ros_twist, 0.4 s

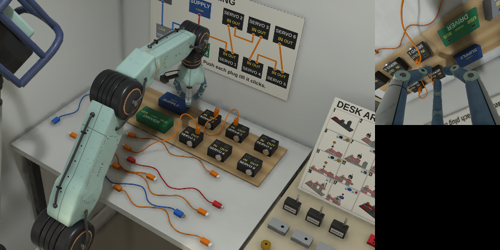R 584 27 149, 12 7 -99, 86 49 14, 27, tips 0 -22 147, 18 11 146, -19 11 146. Base. Camera -564 -673 1152, 66 40 -64, 56 -83 5

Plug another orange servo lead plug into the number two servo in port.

twist: {linear: {x: -0.131, y: 0.082, z: -0.023}, angular: {x: -0.10, y: 0.12, z: 0.68}}
gripper: {position: 0.028}
thumb: {thumb_x: 0.000, thumb_y: 0.000, thumb_z: 0.000}
index: {index_x: 0.000, index_y: 0.000, index_z: 0.000}
middle: {middle_x: 0.000, middle_y: 0.000, middle_z: 0.000}
cmd_vel: {linear: {x: 0.000, y: 0.000}, angular: {z: 0.000}}
